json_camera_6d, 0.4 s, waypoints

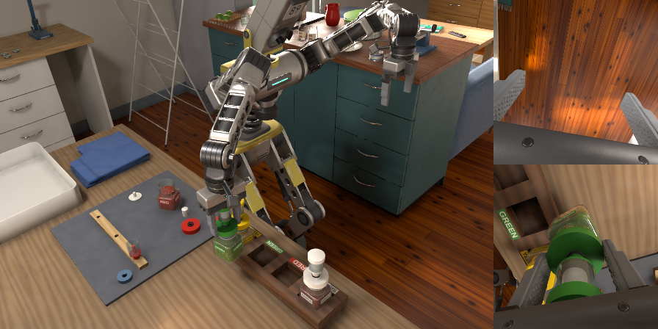R -53 151 1048, 7 83 55, -81 37 -46, 59. L 456 -212 1262, 8 83 56, 76 -41 51, 110. Base. Camera 894, -8 -83 -56
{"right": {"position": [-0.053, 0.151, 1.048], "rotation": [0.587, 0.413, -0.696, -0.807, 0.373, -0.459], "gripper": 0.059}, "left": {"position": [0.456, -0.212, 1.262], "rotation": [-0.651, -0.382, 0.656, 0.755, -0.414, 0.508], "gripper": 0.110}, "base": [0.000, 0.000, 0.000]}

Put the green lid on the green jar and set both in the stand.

{"right": {"position": [0.008, 0.142, 1.068], "rotation": [0.992, 0.002, -0.128, -0.108, 0.558, -0.823], "gripper": 0.049}, "left": {"position": [0.456, -0.213, 1.263], "rotation": [-0.651, -0.381, 0.657, 0.755, -0.413, 0.509], "gripper": 0.110}, "base": [0.000, 0.000, 0.000]}
